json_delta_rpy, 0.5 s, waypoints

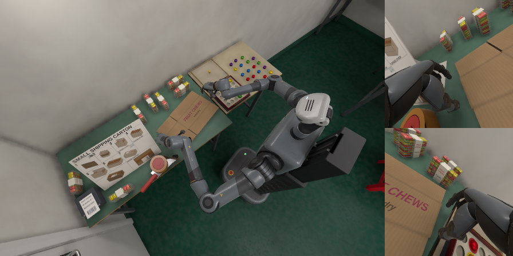R 635 -88 850, 1 4 -100, 100 -6 1, 39, tips 17 9 123, 27 84 125, 6 44 75, -13 40 67. L 612 378 855, 2 -1 -100, -98 -17 -1, 39, tips 17 -9 123, 27 -84 125, 6 -44 75, -13 -40 67. Base. Camera 208 538 1968, 27 -29 -92, -76 -65 -2

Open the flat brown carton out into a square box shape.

{"right": {"position": {"x": 2.2, "y": -6.2, "z": -42.3}, "grip": 0.41, "index": {"index_x": 0.1, "index_y": 0.2, "index_z": 0.0}, "middle": {"middle_x": 0.0, "middle_y": 0.0, "middle_z": -0.1}, "ring": {"ring_x": 0.0, "ring_y": 0.3, "ring_z": 0.3}}, "left": {"position": {"x": -0.3, "y": 0.1, "z": -39.7}, "grip": 0.41, "thumb": {"thumb_x": 0.0, "thumb_y": 0.1, "thumb_z": 0.0}, "index": {"index_x": 0.0, "index_y": -0.4, "index_z": 0.1}, "middle": {"middle_x": 0.0, "middle_y": -0.3, "middle_z": 0.3}, "ring": {"ring_x": 0.0, "ring_y": 0.0, "ring_z": 0.6}}, "base": {"forward": 0.1, "left": 0.0, "turn_left": 0.0}}
